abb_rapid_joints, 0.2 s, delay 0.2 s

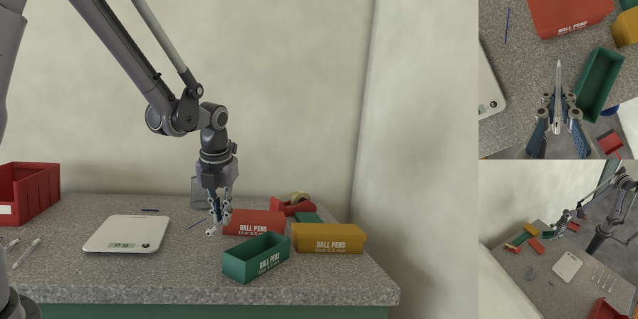R joints 42 18 136 7 72 -20, 368 -298 107, 30 -12 -95, -39 -92 -1, 9. Camera -330 -278 371, 98 -7 -19, -6 -100 5
MoveAbsJ [42.2,18.3,135.5,6.8,72.1,-20.1], vmax, fine, tool0;
g_MoveTo 8.6;

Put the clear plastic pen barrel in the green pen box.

MoveAbsJ [48.0,25.0,134.7,2.0,70.9,-5.4], vmax, fine, tool0;
g_MoveTo 5.8;
